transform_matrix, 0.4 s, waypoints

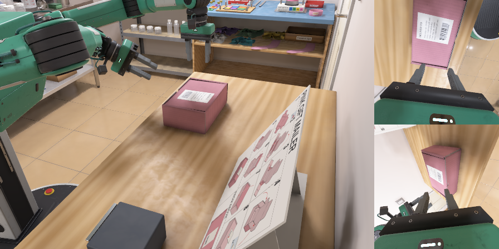R 530 150 177, 83 17 -54, -56 14 -82, 40. L 681 264 186, 2 0 -100, -97 25 -2, 59. Base. Camera 806 -775 567, -14 83 -54, 99 15 -3
right matrix: 0.063 -0.559 0.827 0.530 -0.975 0.143 0.171 0.150 -0.214 -0.817 -0.536 0.177; gripper: 0.040
left matrix: -0.255 -0.967 0.018 0.681 -0.967 0.254 -0.005 0.264 0.000 -0.019 -1.000 0.186; gripper: 0.059
base: 0.000 0.000 0.000

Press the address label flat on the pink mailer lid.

right matrix: 0.068 -0.561 0.825 0.530 -0.975 0.138 0.174 0.150 -0.212 -0.816 -0.537 0.177
left matrix: -0.254 -0.967 0.002 0.688 -0.967 0.254 0.003 0.297 -0.003 -0.002 -1.000 0.203
base: 0.000 -0.001 0.000
